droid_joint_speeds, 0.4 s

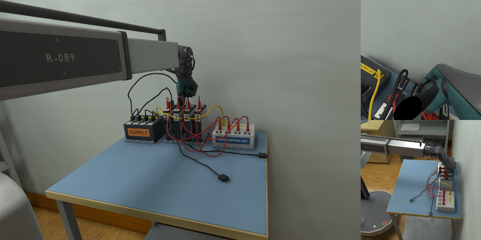R joints 5 87 238 13 -55 -3, 861 -8 164, -6 19 -98, 100 -3 -7, 0, tips 15 36 120, 15 68 123, 7 33 70, -7 29 64, -17 31 57. Torso joints 700. Base. Camera 3 -329 386, 88 35 -31, 34 -94 -9

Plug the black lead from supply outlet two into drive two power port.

[0.00, 0.02, 0.000, 0.00, -0.02, 0.01, 1.00, -0.002, -0.009, 0.014, -0.005, 0.011, 0.015, 0.000, 0.000, 0.003, -0.001, 0.000, 0.003, 0.000, 0.000, 0.000, -0.001, 0.000, 0.000, 0.000]
